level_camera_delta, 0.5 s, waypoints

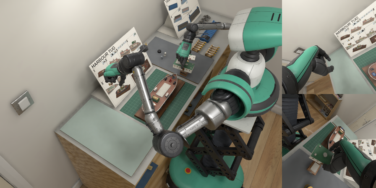R 267 1032 1090, 0 100 0, -43 0 -90, 32, tips 15 15 124, 14 79 125, 6 45 63, -10 42 56, -22 42 51. L -104 790 719, 1 100 0, 84 -1 -54, 9, tips 15 -30 124, 15 -64 125, 6 -43 74, -10 -40 66, -22 -39 59. Base. Camera 1155, 0 77 64, 100 0 0

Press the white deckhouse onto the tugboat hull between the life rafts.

R450488457500569501485t502529493i504470493m500500500r500500500l500500500 L500500500500500500501t500500500i500500500m500500500r500500499l500500500 B500500500
